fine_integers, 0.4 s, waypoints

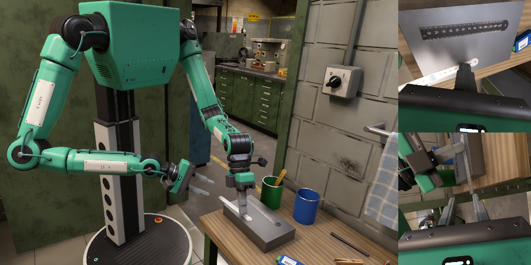R 491 -51 79, 67 62 -41, -12 -45 -88, 32. L 628 -44 55, 32 -23 -92, 77 -51 40, 0. Base. Camera 973 -672 578, -61 71 -35, 75 66 3
49069,-5141,7924,-19761,5822,-6788,3221,62822,-4429,5474,24400,13069,2590,0,0,0,0

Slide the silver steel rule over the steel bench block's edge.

51657,-3346,5852,-19785,5631,-6508,3221,62048,-3502,8139,24348,13180,2599,3,-5,-1,0
